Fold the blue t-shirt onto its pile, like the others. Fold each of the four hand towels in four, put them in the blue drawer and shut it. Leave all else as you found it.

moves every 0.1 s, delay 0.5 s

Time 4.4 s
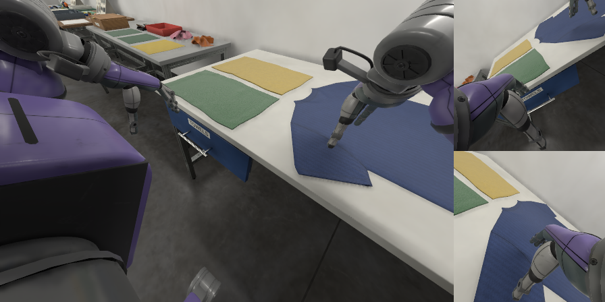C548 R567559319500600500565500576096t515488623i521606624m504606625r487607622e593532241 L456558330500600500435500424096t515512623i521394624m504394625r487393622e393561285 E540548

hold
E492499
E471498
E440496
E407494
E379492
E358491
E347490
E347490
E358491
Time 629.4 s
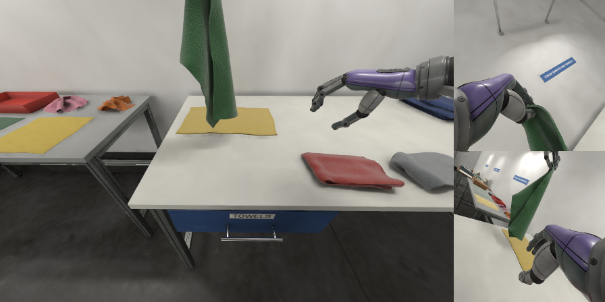C541 R560543333470591530437458565048t515515624i521578625m504578625r487579622e624531242 L490462372539564566468577444001t514461624i521446625m504445625r488452620e426503289 E500540

R494503501500513513500 L499499500499489495500
R494502501499513513500i500499500m500499500 L499499500499489495500
R494502501499512513500 L500499500499490495500
R494503501499512514500 L500499500499490495500
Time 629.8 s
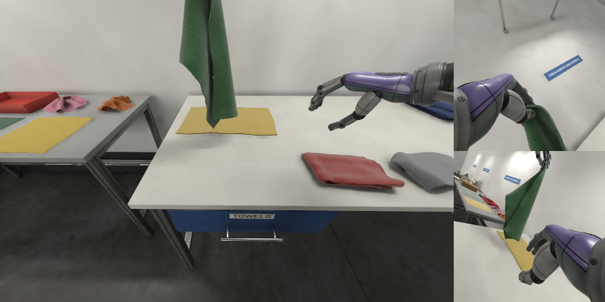C541 R558543334463587533450452572047t515516624i521578625m504578625r487579622e625531239 L490462372535563570477578442001t514461624i521446625m504445625r488452620e426503289 E500540

R493503501499512514500 L500500500500489495500
R493503501499513513500t500501500 L499500500500489495500
R493502502500513513500 L499499500499489495500
R493502502500513513500i500499500r500499500 L500499500499489495500
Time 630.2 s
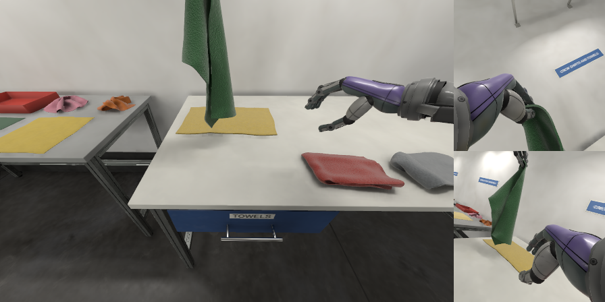C541 R555544334454579540474445579046t515516624i521577626m504577625r487578622e626532235 L489462372529561574493578438001t513461624i521446625m504445625r488452620e428502289 E500540

R493501502500512513500 L500499500499489495500e510492499
R493502502500512514500t500501500e498503509 L500499500499489495500
R493502501499513514500m500499500 L499498500500489495500
R493501501499512513500 L499499500500490495500
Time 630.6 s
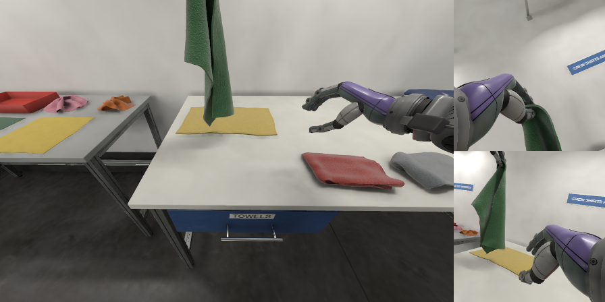C541 R552545335448570548500443582046t515516624i521577626m504577625r487578622e626533235 L489461372521560577509577437001t513461624i521446625m504445625r488452620e431501290 E500540

R491502502498510513500 L499499500499489495500
R490502502497508513500 L500499500499489495500
R489501502497507512500 L500499500499489495500
R489501502497507512500 L500499500499489495500
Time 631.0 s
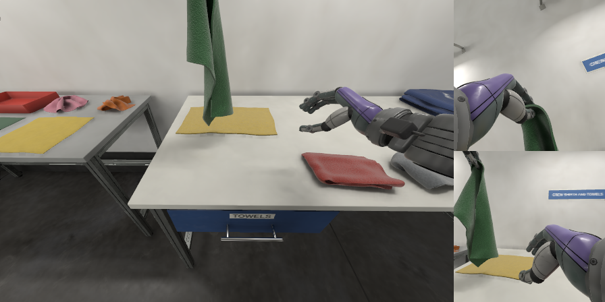C541 R549545336445560558526446580044t515517624i521576626m504577625r487577622e625534238 L488461372513559579524576439001t513461624i521446625m504445625r488452620e435498290 E500540

R489502502496507512500 L499499501499489495500
R489502502496506511500 L500499501500489495500
R489501502496506511500 L499499500500489495500
R489501502497506512500 L500499500499489495500
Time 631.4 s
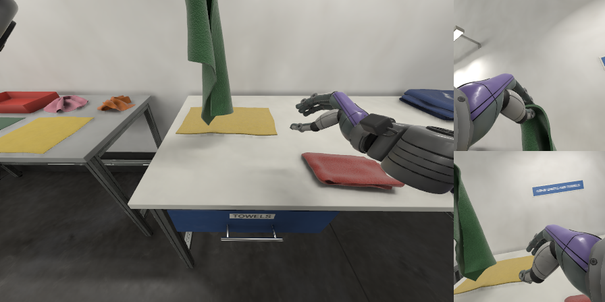C541 R546546337442552563543455578044t515517624i521576626m504576625r487577622e624537243 L488460372506560580538573443001t513461624i521446625m504445625r488452620e440496290 E500540

R489502502497506512500 L500499500499490495500
R489502502496507512500 L500499500499490495500
R489502502496507512500e488506520 L499499501499489495500
R489502502496507512500 L499498501500489496500e525488491
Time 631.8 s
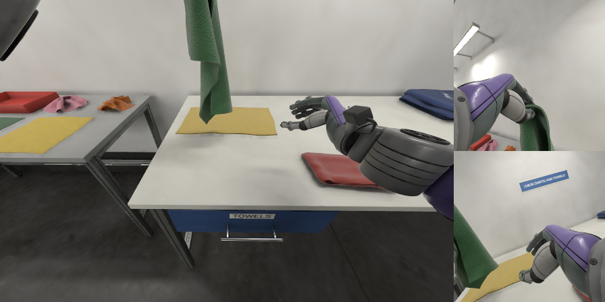C541 R540546338440545566559469575044t515517624i521576626m504576625r487577622e620541252 L487460373497560580554568450001t513461624i521446626m504444625r488452620e450493289 E500540

R489501502497507512500 L500498501500489496500
R489501501496506512500 L500498501499489495500e534489485
R489502502496506511500 L500500501499490495500
R490501502497506511500e484513516 L500498499500492496500
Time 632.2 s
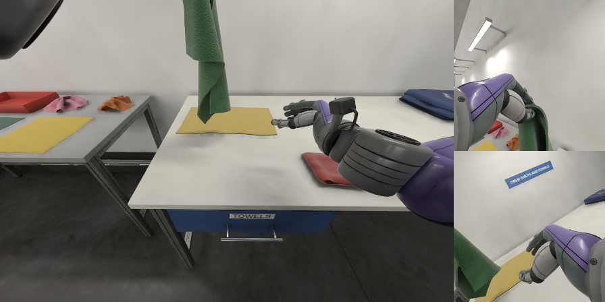C541 R536546339439537570570485570044t515517624i521576626m504576625r487577622e615545260 L486460373490562578566563458001t513461624i521446626m504444625r488452620e459491287 E500540

R493501501498504507500e489512510
hold
hold
hold
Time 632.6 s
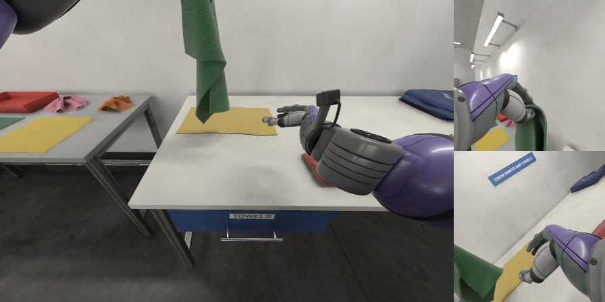C541 R531547340440531574578502563044t515517624i521576626m504576625r488577622e609548268 L486459373482564575576557469001t512461624i521446626m504444625r488452620e473487282 E500540

L500500500
hold
hold
hold
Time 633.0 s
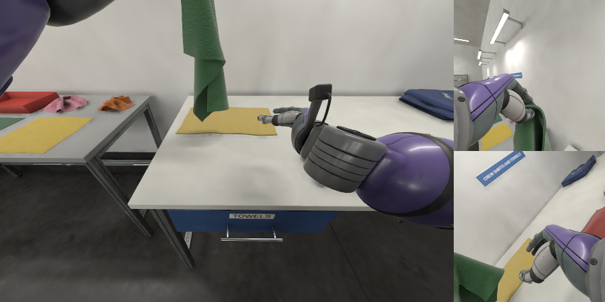C541 R529547340441528575580508560044t515517624i521576626m504576625r488577622e606551270 L486459373481564574578556472001t512461624i521446626m504444625r488452620e479486279 E500540

hold
hold
hold
hold
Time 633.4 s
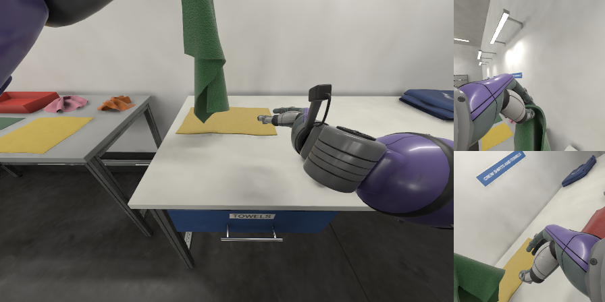C541 R529547340441528575580508560044t515517624i521576626m504576625r488577622e606551270 L486459373481564574578556472001t512461624i521446626m504444625r488452620e479486279 E500540

hold
hold
hold
hold
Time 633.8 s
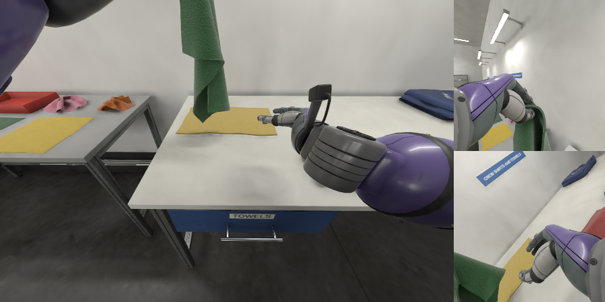C541 R529547340441528575580508560044t515517624i521576626m504576625r488577622e606551270 L486459373481564574578556472001t512461624i521446626m504444625r488452620e479486279 E500540

hold
hold
hold
hold
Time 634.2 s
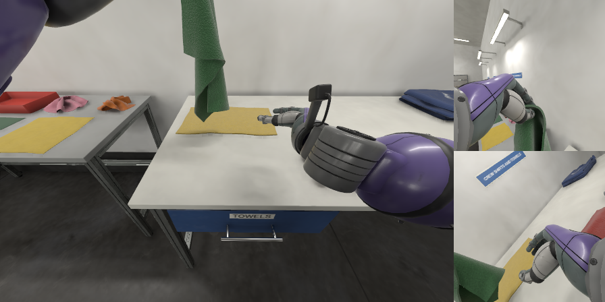C541 R529547340441528575580508560044t515517624i521576626m504576625r487577622e606551270 L486459373481564574578556471001t512461624i521446626m504444625r488452620e479486279 E500540

hold
hold
hold
hold
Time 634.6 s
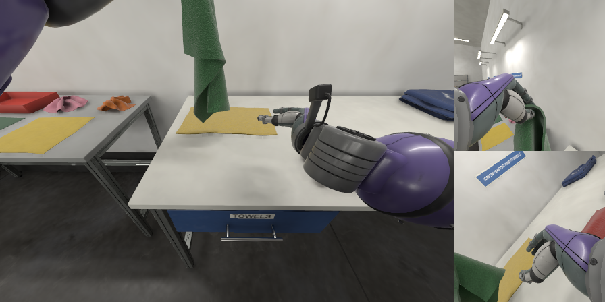C541 R529547340441528575580508560044t515517624i521576626m504576625r488577622e606551270 L486459373481564574578556471001t512461624i521446626m504444625r488452620e479486279 E500540

hold
hold
hold
hold
R500501500
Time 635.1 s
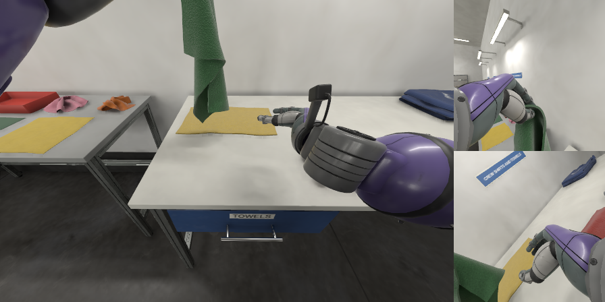C541 R529547340441528575580508560044t515517624i521576626m504576625r488577622e606551270 L486459373481564574578556471001t512461624i521446626m504444625r488452620e479486279 E500540

L500501500e494498503
Re500497497 Le488496505
Re501495496 Le486495507
R500501500e501493495 Le485494507
Re501492494 L500501501e484493508
Re500491494 Le484491507
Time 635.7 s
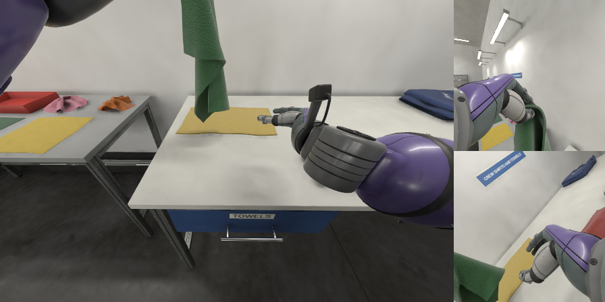C541 R529547340441528575580508560044t515517624i521576626m504576625r488577622e606551270 L486459373481564574578556471001t512461624i521446626m504444625r488452620e479486279 E500540

Re500489493 Le485490507
Re500489493 Le486491506
Re500488493 L500501500e487490505
Re500487494 Le489490505
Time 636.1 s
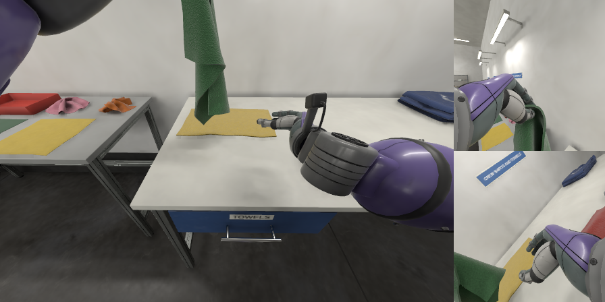C541 R529551341441528575580508560044t515517624i521576626m504576625r487577622e606552269 L486463374480564574577557472001t512461624i521446626m504444625r488452620e471488284 E500540

Re499487494 Le490490504
Re499487494 L500500500e491490504
Re499488494 Le492490503
Re499488495 Le493490502
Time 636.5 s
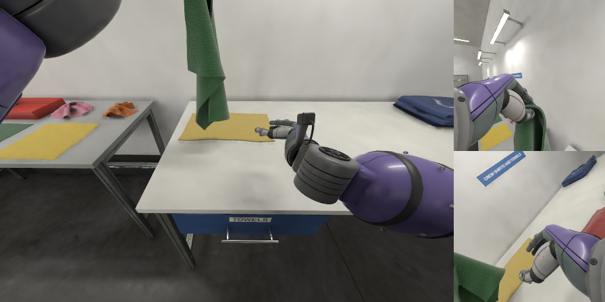C541 R529559343441528575580508560044t515517624i521576626m504576625r488577622e606556268 L486472376480564574577557472001t512461624i521446626m504444625r488452620e465492288 E500540

Re499490496 L500500500e495492501
R500499500e499491497 Le496493501
Re499492497 Le497493501
L500499499
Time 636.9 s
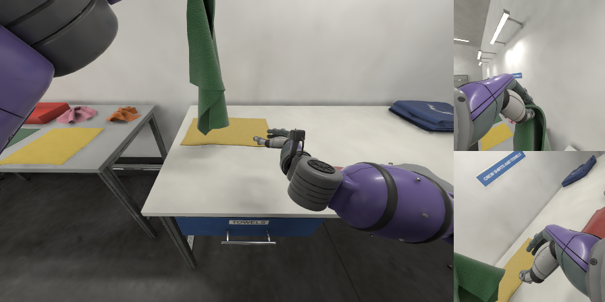C541 R529567345441528575580508560044t515517624i521576626m504576625r487577622e606559268 L486479378480564574577557472001t512461624i521446626m504444625r488452620e462496291 E500540

Re500496499 Le499497500
hold
L500498500
hold
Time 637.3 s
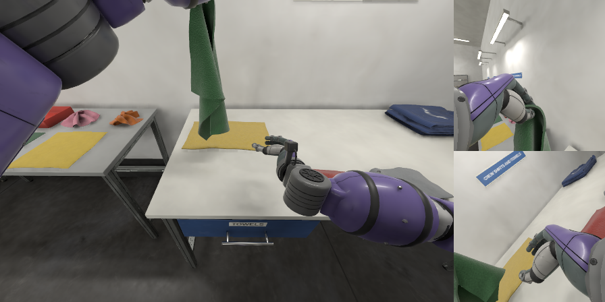C541 R529574347441528575580508560044t515517624i521576626m504576625r488577622e605561268 L486487379481564574578556472001t512461624i521446626m504444625r488452620e459499294 E500540

hold
hold
hold
hold
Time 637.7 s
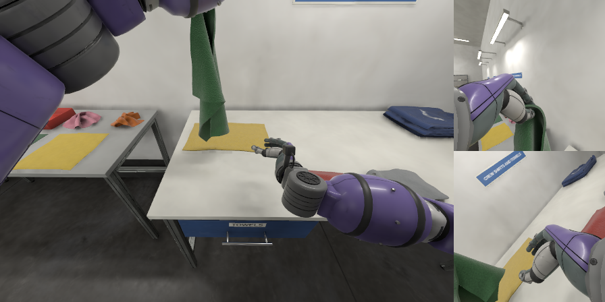C540 R529576347441528575580508560044t515517624i521576626m504576625r488577622e605562268 L486489380481564574578556472001t512461624i521446626m504444625r488452620e459501294 E500540

hold
hold
hold
hold
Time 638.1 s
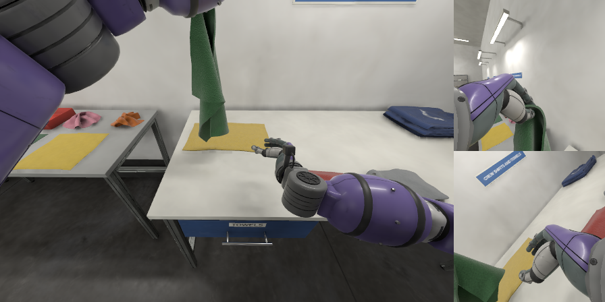C541 R529576347441528575580508560044t515517624i521576626m504576625r488577622e605562268 L486488380481564574578556471001t512461624i521446626m504444625r488452620e459500294 E500540

L501500498497500502500
L502500497494501504500
L503500497493502504500
L503500497493502504500
L503500496493501504500
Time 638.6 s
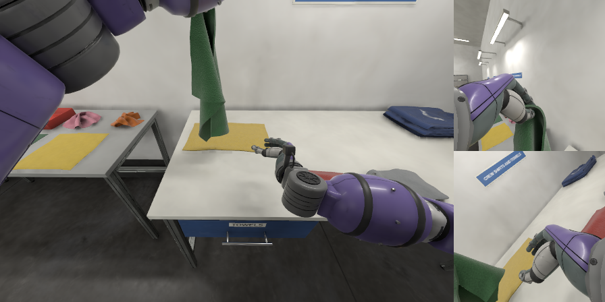C541 R529576347441528575580508560044t515517624i521576626m504576625r487577622e605562268 L486488380481564574578556471001t512461624i521446626m504444625r488452620e459500294 E500540

L503499496493501504500
L503499497493502504500
L503500497493502505500e504493496
L503500497493502505500
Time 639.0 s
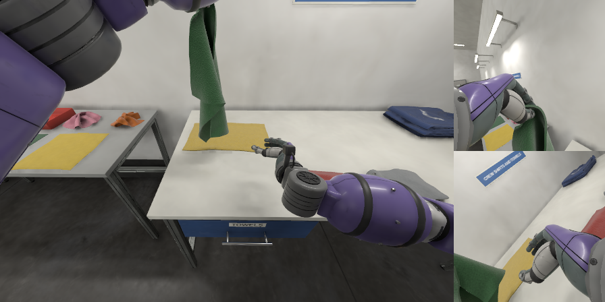C541 R529576347441528575580508560044t515517624i521576626m504576625r487577622e605562268 L487489378478570568574558464001t513461624i521446626m504444625r488452620e460499293 E500540

L503500496493501504500
L503500496493501504500
L503500497493502505500
L503500497493502505500
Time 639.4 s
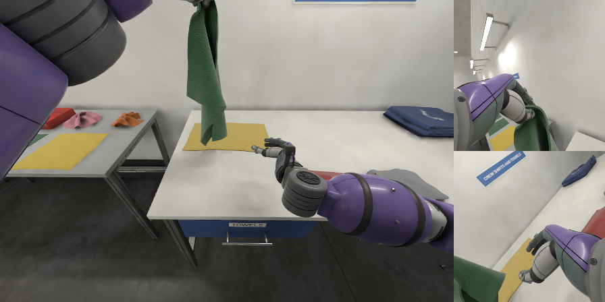C541 R529576347441528575580508560044t515517624i521576626m504576625r488577622e605562268 L488489377475575561569558457001t513461624i521446626m504444625r488452620e463497292 E500540

L503501497493501504500
L503500497493501504500
L503500497493502504500
L502500496493502504500
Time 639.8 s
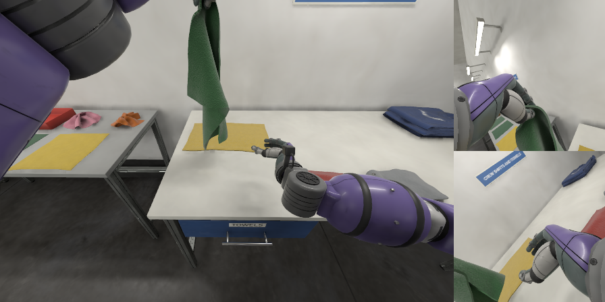C541 R529577347441528575580508560044t515517624i521576626m504576625r488577622e605562268 L489490375471579554564558449001t513461624i521446626m504444625r488452620e466496291 E500540

L503500496494501505500
L503500497494501505500
L503501497493502504500
L503501497493502504500
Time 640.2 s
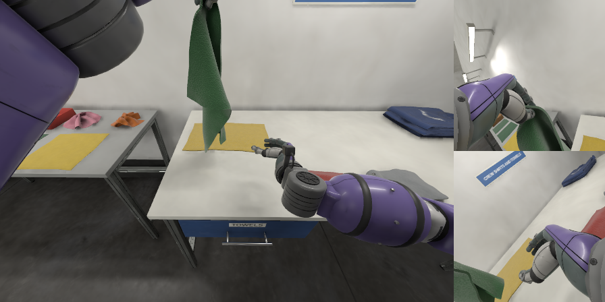C541 R529577347441528575580508560044t515517624i521576626m504576625r488577622e605562268 L490490374467583546559556442001t513461624i521446626m504444625r488452620e470495290 E500540

L503500497493501504500
L504500497493501505500
L503500497493501505500
L502500498496501503500
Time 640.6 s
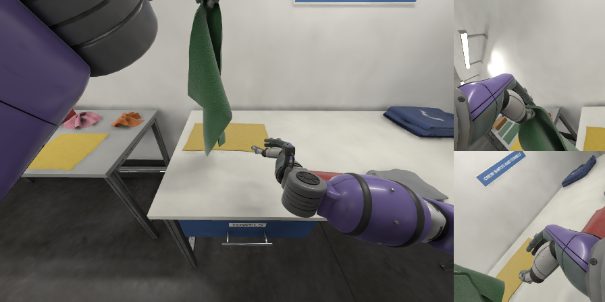C541 R529577347441528575580508560044t515517624i521576626m504576625r487577622e605562268 L491490372462584539555554436001t513461624i521446626m504444625r488452620e473495288 E500540

hold
hold
hold
hold
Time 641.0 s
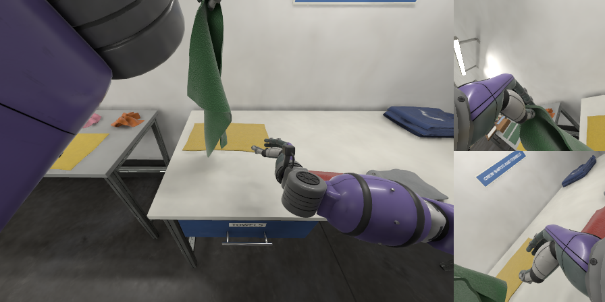C541 R529577347441528575580508560044t515517624i521576626m504576625r488577622e605562268 L492491370457585530549550429001t513461624i521446626m504444625r488452620e482495285 E500540

hold
hold
hold
hold
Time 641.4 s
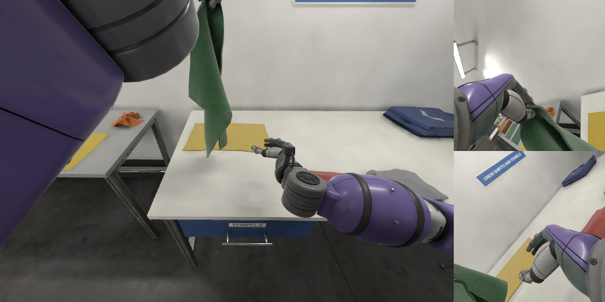C541 R529577347441528575580508560044t515517624i521576626m504576625r487577622e605562268 L492491370457585529548549428001t513461624i521446626m504444625r488452620e483495285 E500540

hold
hold
hold
hold
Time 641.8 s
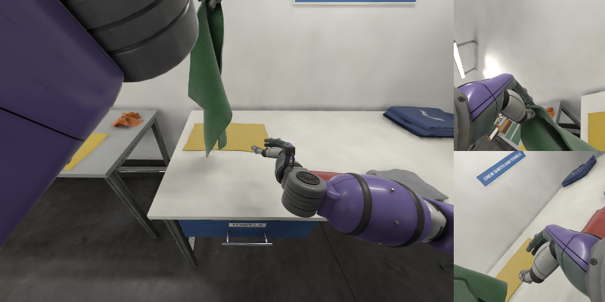C541 R529577347441528575580508560044t515517624i521576626m504576625r488577622e605562268 L492491370456585529549549428001t513461624i521446626m504444625r488452620e483495285 E500540

hold
hold
hold
hold
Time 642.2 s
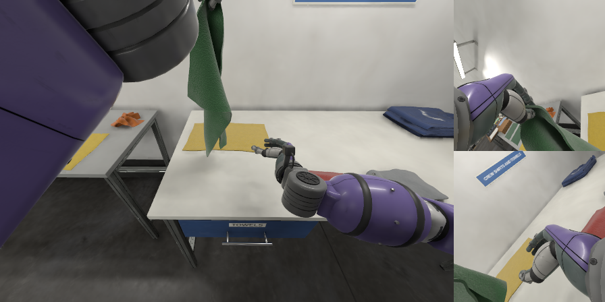C541 R529577347441528575580508560044t515517624i521576626m504576625r488577622e605562268 L492491370457585529549549428001t513461624i521446626m504444625r488452620e483495285 E500540

hold
hold
hold
hold
